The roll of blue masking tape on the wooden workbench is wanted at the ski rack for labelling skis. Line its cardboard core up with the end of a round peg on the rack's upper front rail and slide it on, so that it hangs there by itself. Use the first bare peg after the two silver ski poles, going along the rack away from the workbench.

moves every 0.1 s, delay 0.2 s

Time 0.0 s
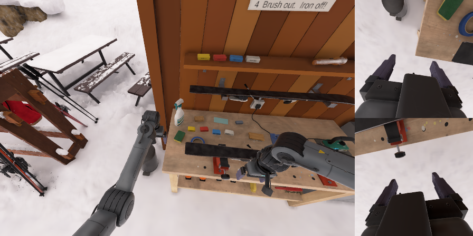C549 R582663297500600500599500489094e624565245 L467675354500600500599500490094e447633267

hold
B500501498
B499502491
B497504483
B496506474
B495507466
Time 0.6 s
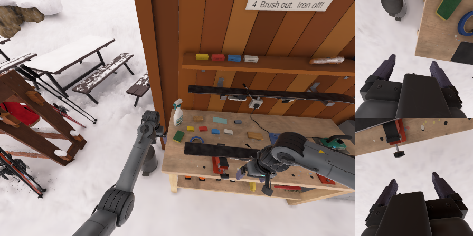C549 R582663297500600500599500489094e624565245 L467675354500600500599500490094e447633267

B494509458
B492511450
B491513444
B491514438
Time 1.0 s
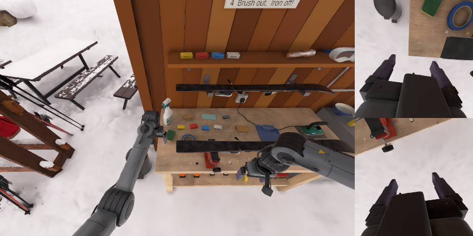C549 R582663297500600500599500489094e624565245 L467675354500600500599500490094e447632267

B491516433
B490517429
B490517425
B489518423
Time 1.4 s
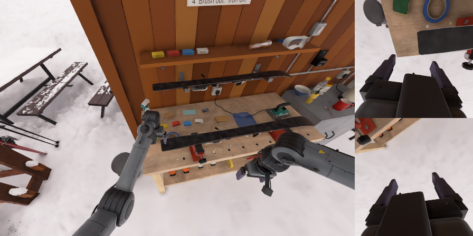C549 R582663297500600500599500489094e624565245 L467675354500600500599500490094e447632267

B489518421
B489518420
B489519420
B489519421
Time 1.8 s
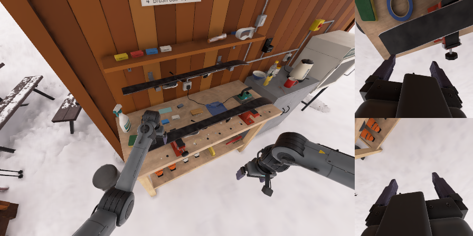C549 R582663297500600500599500489094e624565245 L467675354500600500599500490094e447632267

B489518423
B490517426
B490516430
B491515434
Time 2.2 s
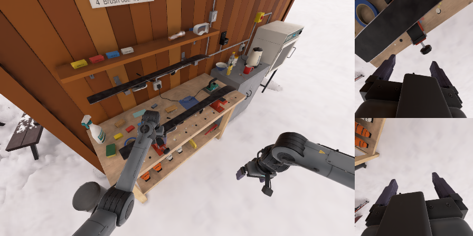C549 R582663297500600500599500489094e624565245 L467675354500600500599500490094e447632267

B491513440
B492512446
B493511453
B494509460
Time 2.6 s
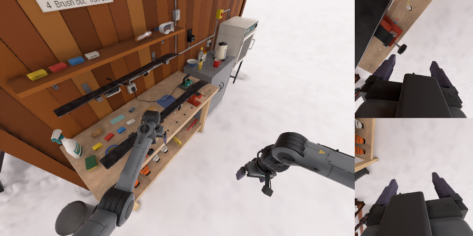C549 R582663297500600500599500490094e624565245 L467675354500600500599500490094e447632267

B495507468
B497505476
B498503485
B499502493
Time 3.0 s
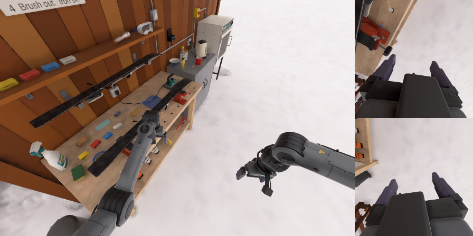C549 R582663297500600500599500489094e624565245 L467675354500600500599500490094e447632267

hold
hold
hold
hold
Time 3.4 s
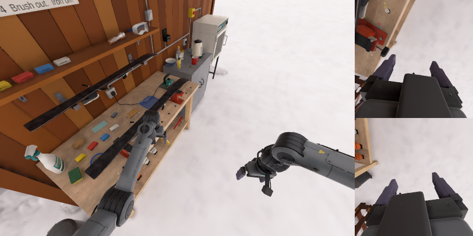C549 R582663297500600500599500490094e624565245 L467675354500600500599500490094e447633267

hold
L492500499501500500500
L482500498502501499495
L468500497504502499500
L458500496506502499491
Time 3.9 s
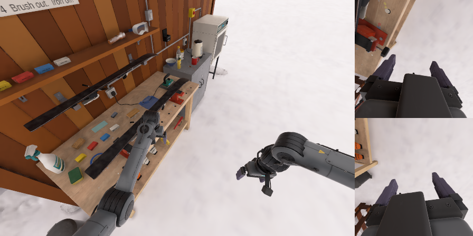C549 R582663297500600500599500489094e624565245 L464675354500600501599500490094e445634265

L451501494507503499500
L448501494507503498495
L447500495507503498500
L448500495508503499496
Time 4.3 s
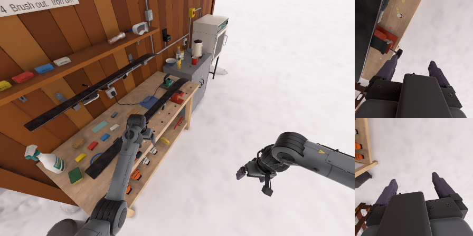C549 R582663297500600500599500489094e624565245 L445675352503599510599499485081e437642257

L448500495508503499500
L448500494507503499496
L447500495507503499500
L448500494507503498496
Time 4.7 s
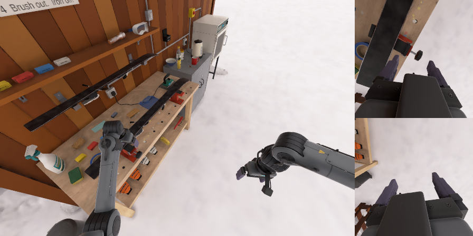C549 R582663297500600500599500489094e624565245 L421675349506597522598498481073e434646251

L448500494507502498500
L448500495507502499496
L448500495507503499500
L448499494507503499496
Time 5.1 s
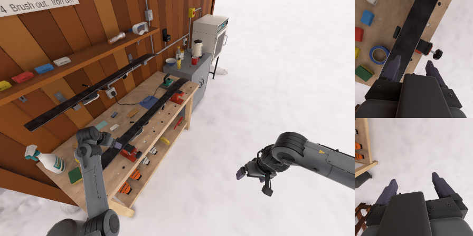C549 R582663297500600500599500489094e624565245 L401675347510595531597497477069e433646251

L448499494508503499500
L447499495508503499496
L448500494507502499500
L448499494507502499496
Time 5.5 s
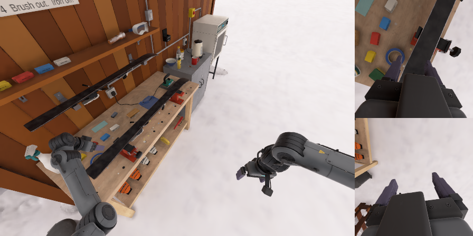C549 R582663297500600500599500489094e624565245 L378675345514590541596498472061e430642257

L450499494507503499500
L453499495506502499500
L465499496504501499500
L478499497503501499500
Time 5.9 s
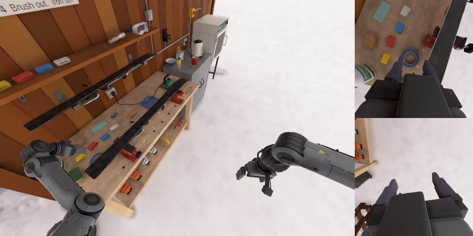C549 R582663297500600500599500489094e624565245 L352675342518584551594500467053e414634264

L491500499
L498500500
hold
hold
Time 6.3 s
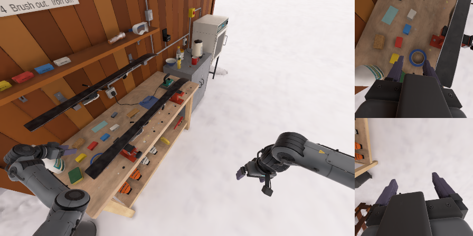C549 R582663297500600500599500489094e624565245 L344675341520582554594500466053e409631264

L500501500
R500503500e500503500 L500504500e497504498
R500509500e500509500 L500509500e497510498
R500516500e500516500 L500515499e499516500
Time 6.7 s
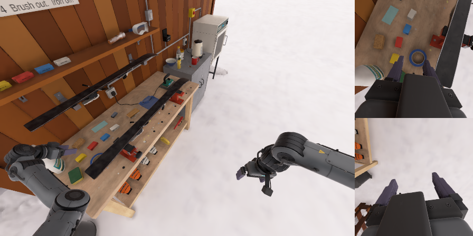C549 R582663297500600500599500489094e624565245 L344675341520582554594500466053e408631264

R500521500e500521500 L500521500e500520500
R500525500e500524501 L500526500e500522499
R500525500e500523501 L500525500e500522499
R500523500e500521500 L500522500e500521499
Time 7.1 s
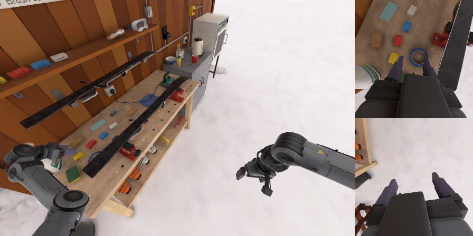C549 R582665297500600500599500490094e624566245 L344676341520582554594500466053e408631263

R500521500e500520500 L500521500e500521499
R500520500e500520500 L500520500e500521500
R500521500e500521500 L500521500e500521500
R500520500e500521500 L500520500e500521500
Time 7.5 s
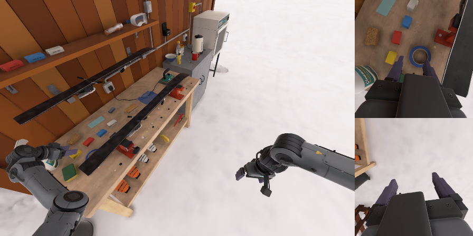C549 R582665297500600500599500489094e624565246 L344677341520582554594500466053e408630263

R500520500e500521500 L500521500e500521500
R500520500e500521499 L500521500e500521500
R500520500e500521500 L500520500e500521500
R500521500e500521500 L500521500e500521500
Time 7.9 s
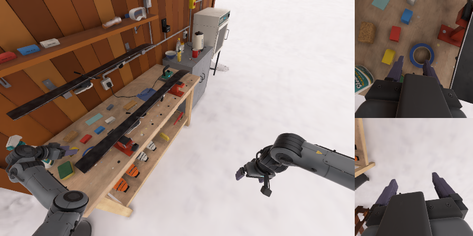C549 R582665297500600500599500489094e624565246 L344677341520582554594500466053e408630263

R500519500e500520499 L500518500e501520500
R500514500e501517499 L500513500e501519502
R500506500e501509499 L500507500e501511502
hold
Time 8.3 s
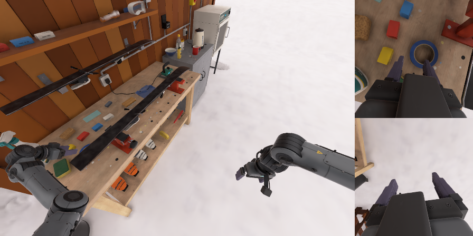C549 R582664297500600500599500489094e624565245 L344675341520582554594500466053e408631264

R500500501
hold
hold
L500501500
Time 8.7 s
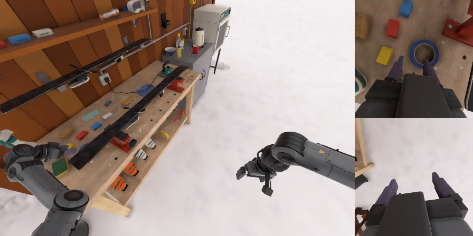C549 R582663297500600500599500489094e624565245 L344675341520582554594500466053e408631264

L500505503
L501510506
L503517509
L504523512
L504523513
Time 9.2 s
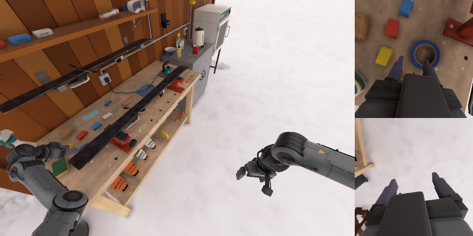C549 R582663297500600500599500489094e624565245 L344677342520582554594500466053e407631263

L503521513501500501500
L503517511
L504515509
L503510507
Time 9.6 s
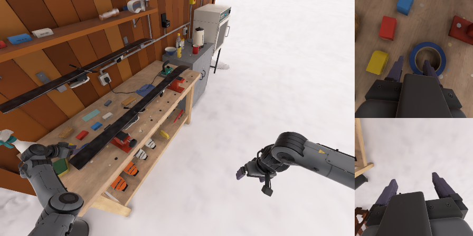C549 R582663297500600500599500490094e624565245 L346687348520582554594500466053e403631262

L501506505
hold
hold
hold
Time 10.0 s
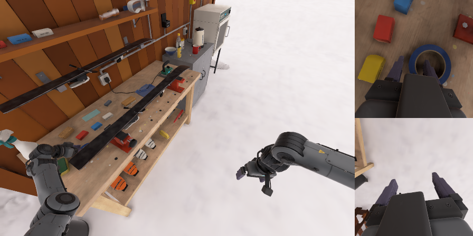C549 R582663297500600500599500489094e624565245 L347692351519582554594501466053e401630262

hold
L500501500499500500460
L500501500499500500460
L500499500500500500460
L500499500501500500460
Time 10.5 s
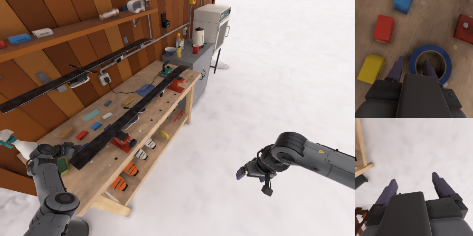C549 R582663297500600500599500489094e624565245 L347692351519582554594500466053e401629262

L500500500500500500468
hold
hold
hold
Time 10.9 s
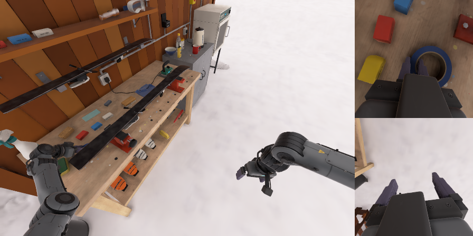C549 R582663297500600500599500489094e624565245 L347692351519582554594501466021e401630262

hold
Le491500495
Le485499492
Le484497492
Le484495493
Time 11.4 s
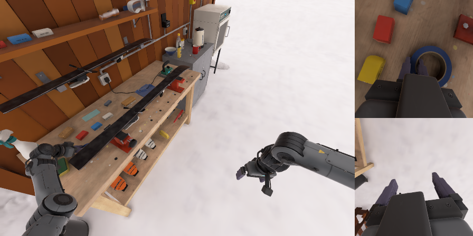C549 R582663297500600500599500489094e624565245 L347691351519582554594501466021e398629260

Le483493494
Le483492494
Le483491495
Le483490496
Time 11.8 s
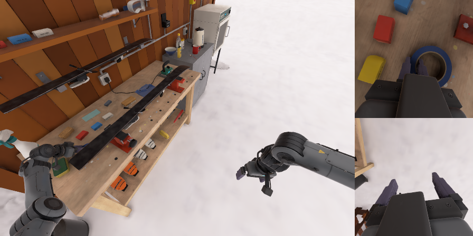C549 R582664297500600500599500489094e624565245 L347692351519582554594501466021e391627257

Le484489497
Le486489498
L501501500e487488500
Le488487501
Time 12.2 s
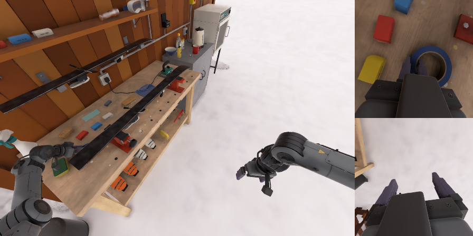C549 R582663297500600500599500490094e624565245 L347692351519582554594501466021e384622256

Le490487502
Le492487502
Le493487503
Le494487504
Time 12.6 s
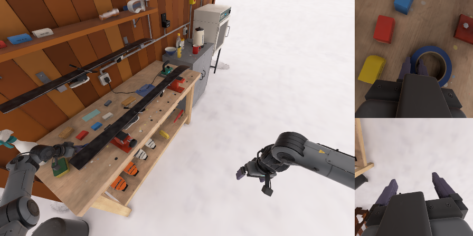C549 R582663298500600500599500489094e624565245 L347692351519582554594501466021e379617256

Le495488505
Le496489505
hold
Le499492505
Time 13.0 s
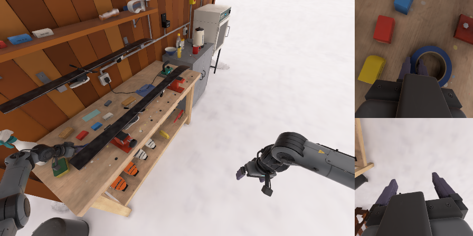C549 R582664297500600500599500489094e624565245 L347691351519582554594501466021e377612258

hold
Le499493504
L501500499
L500497498
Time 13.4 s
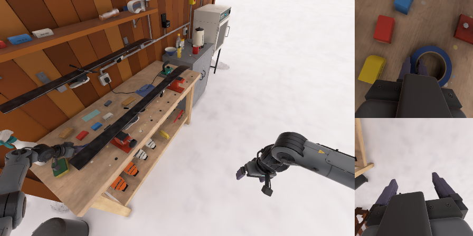C549 R582664297500600500599500489094e624565245 L347692351519582554594501466021e376609259

L499491497
L495481497501500500500e486502481
L492474495503499500500
L488467490504499499500
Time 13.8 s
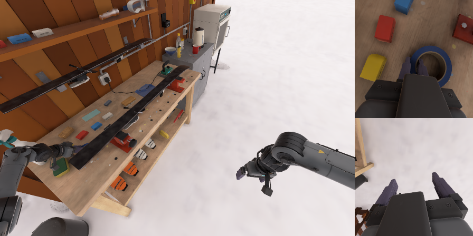C549 R582663297500600500599500489094e624565245 L346687350519582554594501466021e373610254

L484463487506498500500
L481460487508497500500
L481462485509496500500
L483469483510495500500
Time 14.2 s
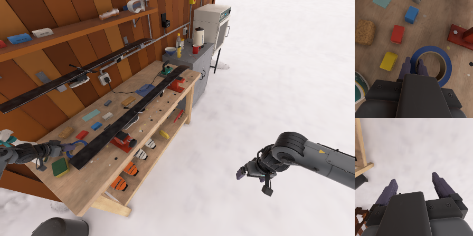C549 R582663297500600500599500489094e624565245 L340674346517578560595504469021e366611243

L486477480511495501500
L488486476513494501500
L489494473514493501500
L489498470516493501500
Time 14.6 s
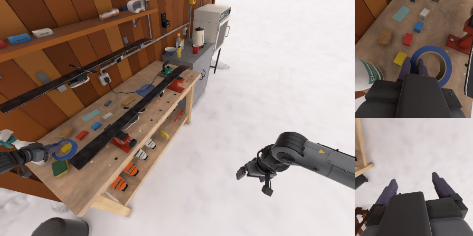C549 R582663297500600500599500489094e624565245 L333661336510565575597509479021e360614218

L488497469517493501500
L488497468516492501500
L488497468516492501500
L488496468517492501500
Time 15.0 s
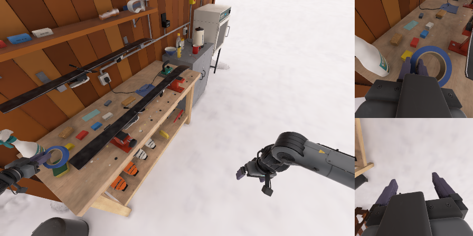C549 R582663297500600500599500489094e624565245 L328659324501548588599514491021e366624202

L489496468517492501500
L489496468517492501500
L489497468516492501500
L492497467516492501500
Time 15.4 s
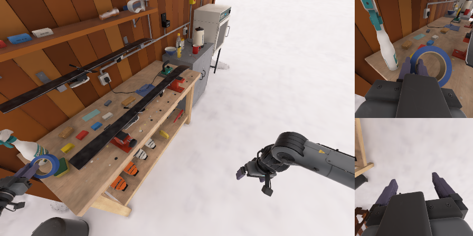C549 R582663297500600500599500489094e624565245 L322657307487522597598516509021e382637185

L497497466516493501500
L508499464516493501500
L519500462516493501500
L527502461516493501500
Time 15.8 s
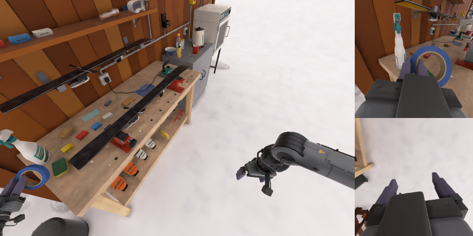C549 R582663297500600500599500489094e624565245 L321656292476498597596514524021e398644177

L531502461515493501500
L532502461515493501500
L532502460516493501500
L531502462515493501500
